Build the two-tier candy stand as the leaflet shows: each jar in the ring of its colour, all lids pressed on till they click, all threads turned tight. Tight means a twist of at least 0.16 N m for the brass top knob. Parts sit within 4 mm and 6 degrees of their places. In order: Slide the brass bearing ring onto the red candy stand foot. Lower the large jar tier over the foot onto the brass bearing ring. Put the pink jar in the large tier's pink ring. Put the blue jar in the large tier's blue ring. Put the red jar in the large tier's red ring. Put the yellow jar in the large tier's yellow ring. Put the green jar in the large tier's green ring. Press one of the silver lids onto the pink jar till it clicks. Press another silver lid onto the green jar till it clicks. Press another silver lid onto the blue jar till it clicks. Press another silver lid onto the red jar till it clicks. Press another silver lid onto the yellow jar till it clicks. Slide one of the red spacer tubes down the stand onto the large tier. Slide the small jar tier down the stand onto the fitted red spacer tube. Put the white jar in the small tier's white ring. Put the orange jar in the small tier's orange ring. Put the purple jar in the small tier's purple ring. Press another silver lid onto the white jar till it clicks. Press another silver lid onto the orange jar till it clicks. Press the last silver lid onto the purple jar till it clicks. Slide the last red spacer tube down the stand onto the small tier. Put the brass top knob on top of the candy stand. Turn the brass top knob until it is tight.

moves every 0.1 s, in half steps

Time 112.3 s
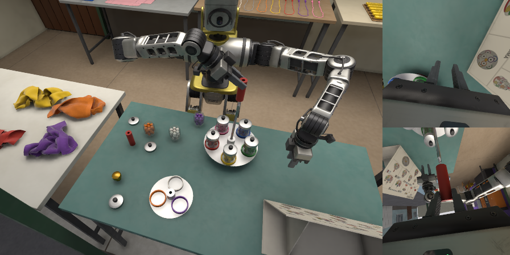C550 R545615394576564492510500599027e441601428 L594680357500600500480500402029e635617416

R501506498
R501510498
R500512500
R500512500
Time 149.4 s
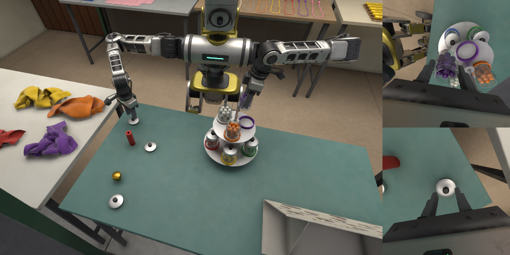C550 R423699438500600499425501566041e403637508 L557651410482598503479500402055e637603423

L503504421e484504480
L491510440
L494516465
L498510485
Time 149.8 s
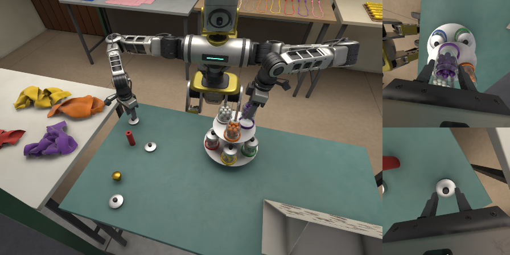C550 R423699438500600499425501566041e403637508 L557653398483599503479500402055e634604420

hold
L498500499
hold
hold
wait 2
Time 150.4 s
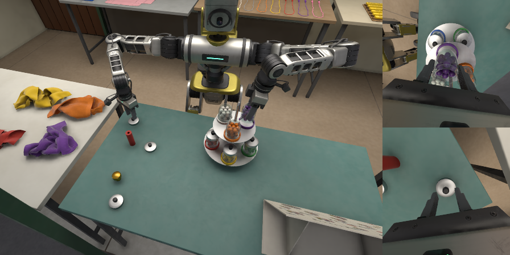C550 R423699438500600499425501566041e403637508 L556653397483599503480500402055e634604420

R500516500502500501500 L500508500
R501530498 L500518500502500501500
R501532498 L500522500
R500524500500500500468 L502522501
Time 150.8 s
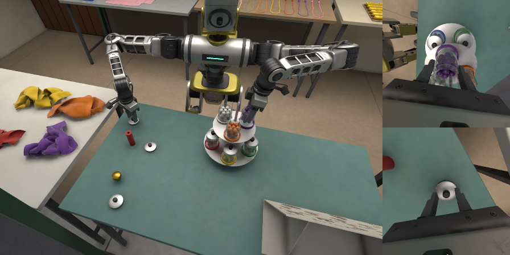C550 R423705438500600500425500566041e403637506 L556657397483598504480500402055e634605419

R500514500 L500520500
L500516500
L500508500
L500502500
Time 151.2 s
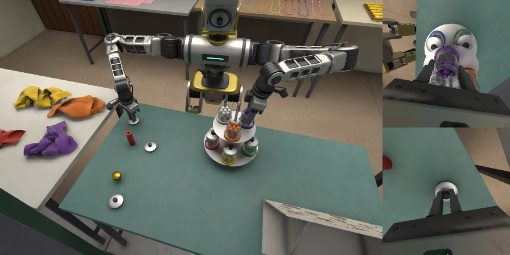C550 R423706438500600500425500566016e403636506 L556660397483598504480500402055e634607419

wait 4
L500500500501500498513
hold
hold
hold
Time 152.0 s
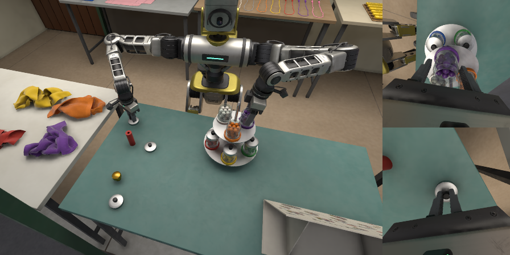C550 R423706438500600500425500566016e403636506 L556660397483599504480501402068e634606418

R501492498 L500490500
R504476498 L500474500
R519454496 L501454498
R541434488 L502436497e496474510
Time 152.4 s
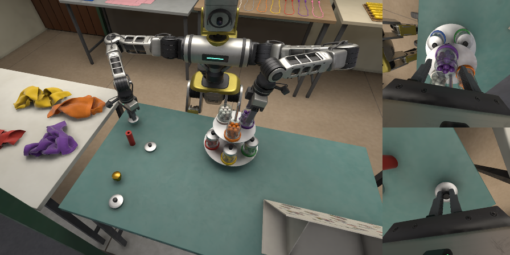C550 R424701438500600500425500567016e403636506 L557654397483599504480501402068e634605419

R558424483 L516438482
R568420479 L540458456
R571422479 L561480434
R573422478 L573496423
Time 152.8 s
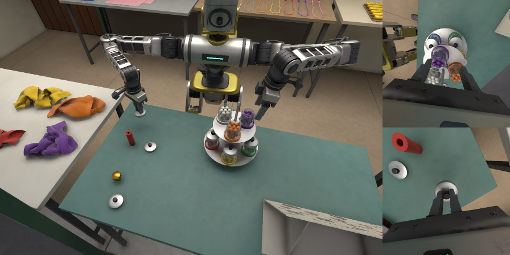C550 R438684433499600500425500566016e400631495 L564645389483598504480501402068e635604421

R573424478 L574512421
R573424478e507442422 L572528420e511520502
R573424478e516434423 L570540424e507518497
R573424478e522432424 L567548429e505522496
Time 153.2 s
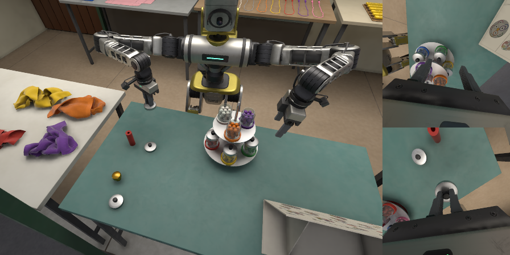C550 R454667429499600500425499566016e402619478 L579649372483598505480501402068e637609421

R576428477e531434425 L561552434e503522492
R579430477e539434428 L555552440
R583436474e548434429 L542542453
R587444475e557438429 L529528469
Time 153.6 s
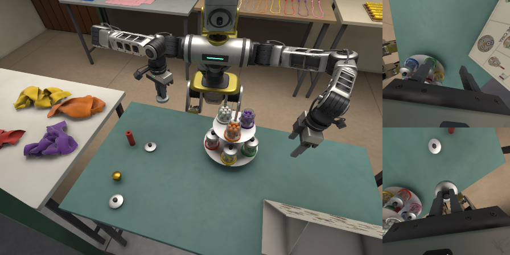C550 R471652423499600500425499566016e410604461 L591660359483598505480501402068e637613419

R593452474e565442432 L516514482
R596460471e571448434
R598468470e579454436
R599478471e584462439
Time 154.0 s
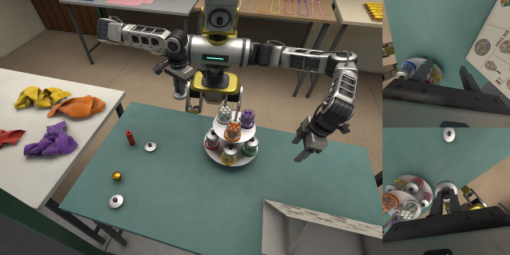C550 R491643417499600501425499566016e426593446 L593662357483599504480501402068e637614418

R602486470e588470444 L500500500
R603494468e591478446
R603498468e595484451
R603502468e596490457
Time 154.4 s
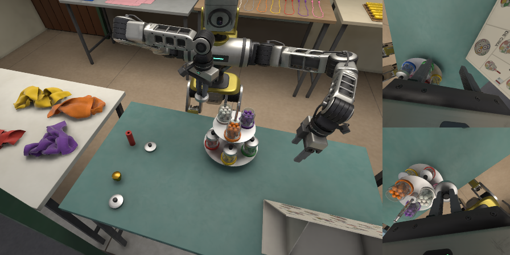C550 R513641410499600501425499566016e446587435 L593662357483599504480501402068e637614418

R598504472e594496465
R587506475e584502473
R568508479e565506480
R545512486e544506487
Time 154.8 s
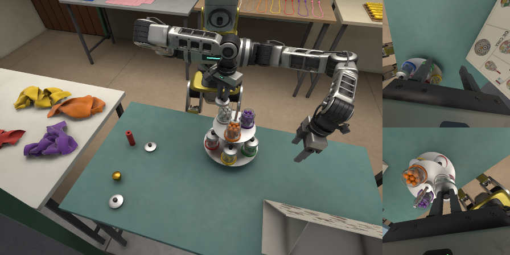C550 R532642405499600501425499566016e464587428 L593662357483599504480501402068e637614418

R524510492
hold
hold
hold
